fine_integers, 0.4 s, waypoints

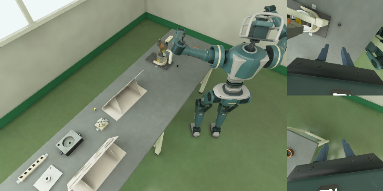R 636 -350 328, 37 1 -93, 0 -100 -1, 44. L 316 465 250, 1 0 -100, -48 -88 -1, 40. Base. Camera -1045 747 1409, 59 2 -81, 2 -100 -1
63606,-34964,32849,-30746,-17,-5947,4390,31621,46504,25020,-30399,7781,-96,4011,0,0,0

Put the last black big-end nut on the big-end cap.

63642,-34983,32834,-30743,-17,-5944,4390,35750,42595,9860,-31044,4663,-133,4011,-3,2,1
